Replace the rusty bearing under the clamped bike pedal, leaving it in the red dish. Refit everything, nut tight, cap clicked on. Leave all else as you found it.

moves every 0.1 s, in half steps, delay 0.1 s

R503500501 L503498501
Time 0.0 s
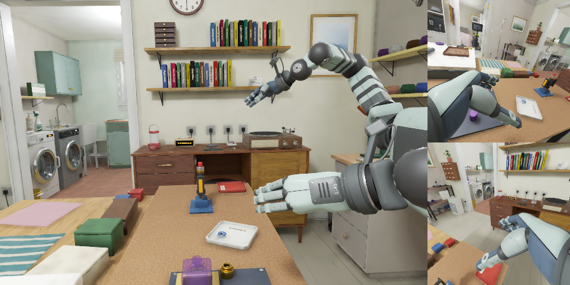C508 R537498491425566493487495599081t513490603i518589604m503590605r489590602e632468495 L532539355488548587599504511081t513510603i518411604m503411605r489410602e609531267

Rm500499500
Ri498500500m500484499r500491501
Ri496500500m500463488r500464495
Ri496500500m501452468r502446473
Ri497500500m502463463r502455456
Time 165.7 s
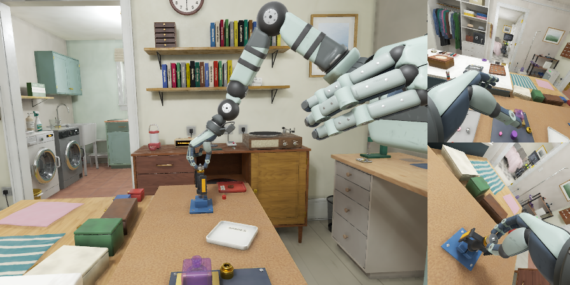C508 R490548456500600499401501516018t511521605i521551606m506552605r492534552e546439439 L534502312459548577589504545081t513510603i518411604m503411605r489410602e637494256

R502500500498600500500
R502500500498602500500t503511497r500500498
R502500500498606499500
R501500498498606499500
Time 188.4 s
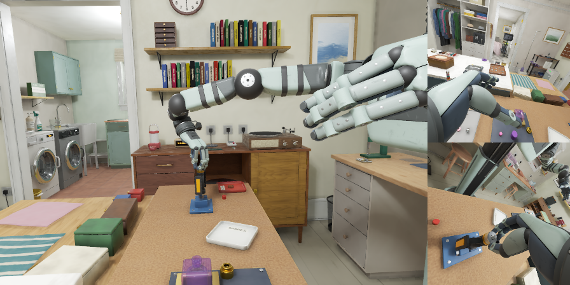C508 R489549455500600499561499421013t509525604i520553605m505548603r492536547e530485448 L534502311459548577589504545081t513510603i518411604m503411605r489410602e638494256

hold
Rt507512497i498492498m500498499
Rt500499500i500499500m500500499
Ri500501500m500501500
Rm500501500
Rt502500500i500501500m500501500
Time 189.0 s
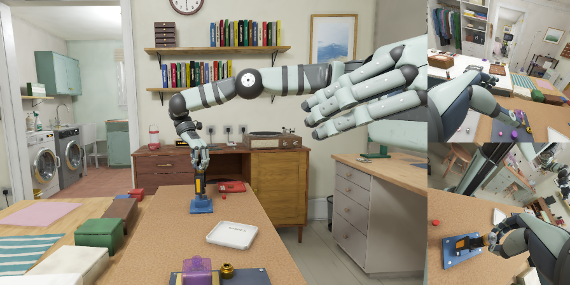C508 R490549455500600499561499421017t507522604i521554606m505550604r492536547e530485448 L534502311459548577589504545081t513510603i518411604m503411605r489410602e637494256

R505498503i500502500m500501500
Rt502497500i500505500m500505500
Rt504493500i500508500m500512501r500499504
Rt505491500i500507500m500516501
Rt504495500m500510501r500499504
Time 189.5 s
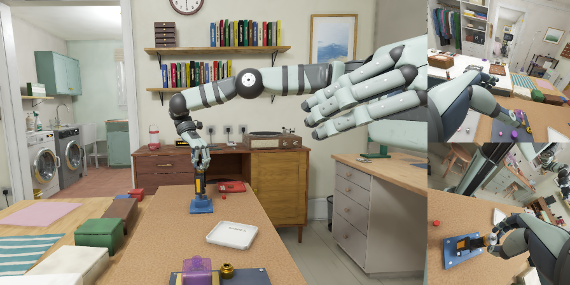C508 R490549456500600499561499421029t510518604i521560606m505557604r492535548e530485448 L534502312459548577589504545081t513510603i518411604m503411605r489410602e637494256

Rt502499500i499502500m500503501r500499505
Rt500501500
Rm500499500r500499504
hold
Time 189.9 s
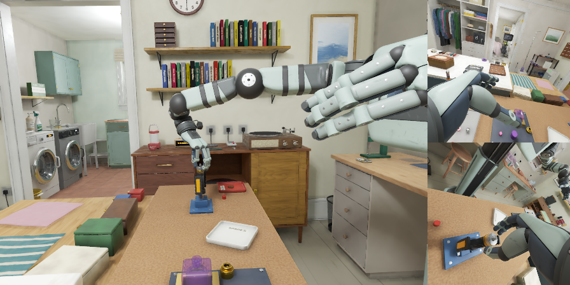C508 R490549456500600499561499421036t513515604i520563606m505564605r492534554e530485448 L534502312459548577589504545081t513510603i518411604m503411605r489410602e637494256

R504492501
R504482501
R502474501
R502474500
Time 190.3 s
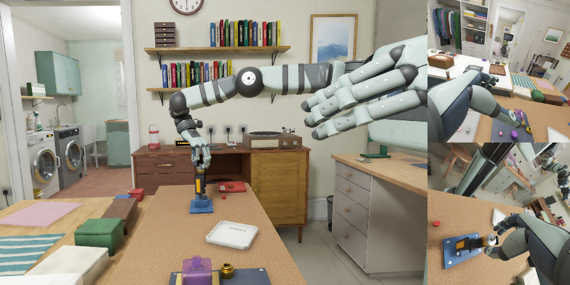C508 R490546456500600499561499421036t513515604i520563606m505564605r492534555e530482448 L534502312459548577589504545081t513510603i518411604m503411605r489410602e637494256

R504480499500486500500
R504490499500462500500
R502494500500434502500
R502496500500410502500
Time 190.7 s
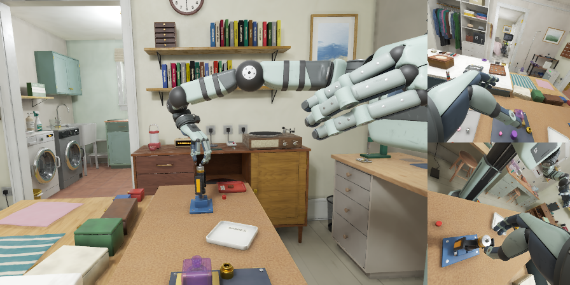C508 R490543456500600499576499435036t513515604i520563606m505564605r492534555e530478444 L534502312459548577589504545081t513510603i518411604m503411605r489410602e637494256

R502496500500398500500
R502496500502394500500
R502496500502394501500
R502496500500396502500
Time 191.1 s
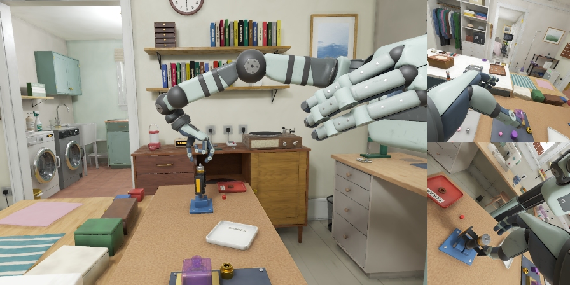C508 R490543455500600499599500517036t513515604i520563606m505564605r492534555e530469431 L534502311459548577589504545081t513510603i518411604m503411605r489410602e637494256

R502494501500396500500
R502496501500396500500
R502496501500396502500
R502496501500394502500e541446439
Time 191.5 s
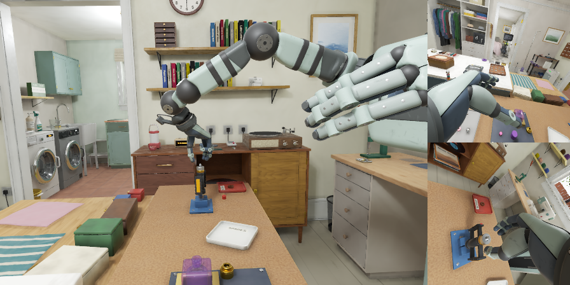C508 R490542455500600499565501576036t513515604i520563606m505564605r492534555e536455417 L534502311459548577589504545081t513510603i518411604m503411605r489410602e637494256

R503496503500394502500
R503498503500396502500
R502498501500396502500e531456491
R501498504502396501500
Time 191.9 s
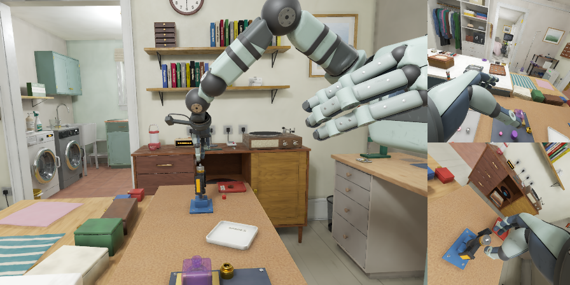C508 R490542455500600499489501599036t513515604i520563606m505564605r492534555e545445409 L534502311459548577589504545081t513510603i518411604m503411605r489410602e637494256

R501498504502404501500
R500498502500422502500
R505496505500444502500
R514498515500466500500
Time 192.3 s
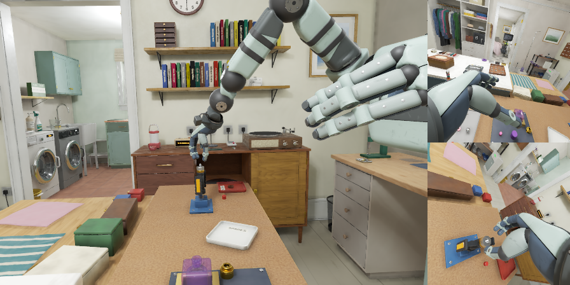C508 R491541455500600499431501572036t513515604i520563606m505564605r492534555e548439413 L534502311459548577589504545081t513510603i518411604m503411605r489410602e637494256

R526506525500476500500
R540520538500472500500
R545534545500468500500
R545544545500466500500
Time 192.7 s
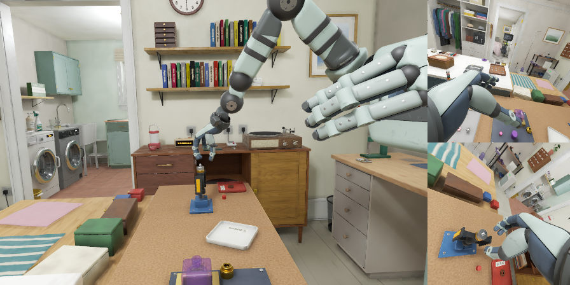C508 R497544461500600500416500555036t513515604i520563606m505564605r492534555e546438424 L534502311459548577589504545081t513510603i518411604m503411605r489410602e637494256

R543550541500464500500
R538552538500464500500
R534558533500464500500
R531562528500464500500
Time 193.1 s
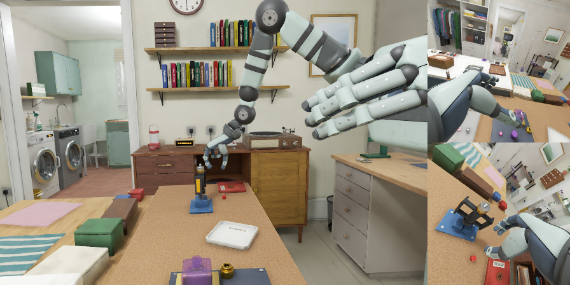C508 R506555469500600499405501530036t513515604i520563606m505564605r492534555e542445444 L534502311459548577589504545081t513510603i518411604m503411605r489410602e637494256

R526564523500464500500
R521564518500464502500
R513554511500470502500
R507538504500480500500
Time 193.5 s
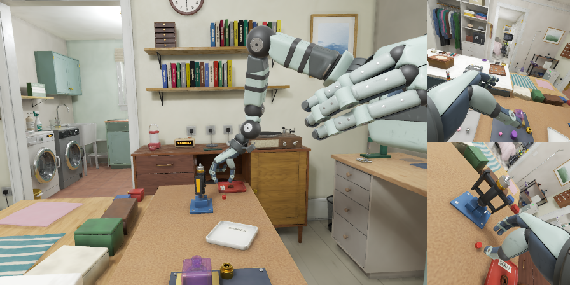C508 R511571474500600499400500502036t513515604i520563606m505564605r492534555e539458459 L534502312459548577589504545081t513510603i518411604m503411605r489410602e637494256

R504522501500488500500
hold
hold
hold
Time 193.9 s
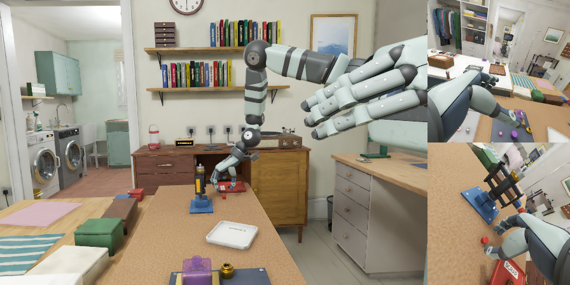C508 R511574474500600499400500496036t513515604i520563606m505564605r492534555e538462461 L534502312459548577589504545081t513510603i518411604m503411605r489410602e637494256

hold
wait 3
R500500500
hold
hold
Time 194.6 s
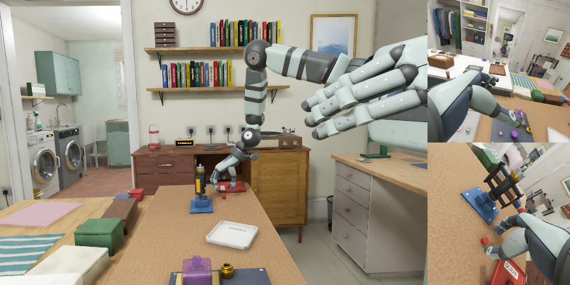C508 R511574474500600499400500497036t513515604i520563606m505564605r492534555e538462461 L534502312459548577589504545081t513510603i518411604m503411605r489410602e637494256

hold
R498508499t500503500i500495500m500497500
R495518497t500505500m500495500
R496526499t500501500i500499499m501500500
R498528500t500507499i500496499m500497499r500500499
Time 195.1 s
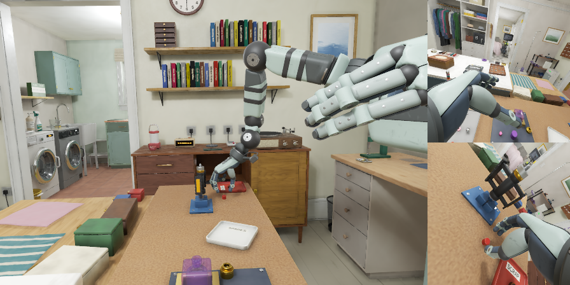C508 R510576474500600499400500497030t513518604i520559606m505560605r492534555e537465461 L534502312459548577589504545081t513510603i518411604m503411605r489410602e637494256

R500522500t500501500i500499500m500499500r499500500
R502516501t500502500i500499500
Rt501510498i500495499m500495499r500500499
Rt500500501i500501500m500499500r501500500
